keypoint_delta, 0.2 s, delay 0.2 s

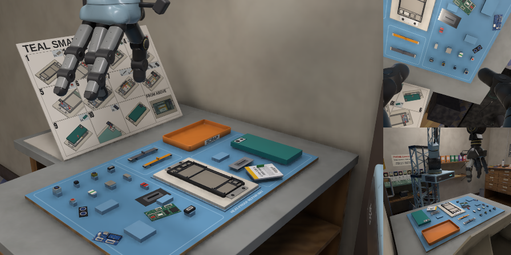R -134 205 762, 0 100 0, -42 0 -91, 100, tips 0 -67 176, 30 125 157, 0 56 178, -30 125 157. Camera 1308, 0 37 93, 100 0 0

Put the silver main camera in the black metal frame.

R480524497491501471509500529t500514500i500500500m500482487r500500500
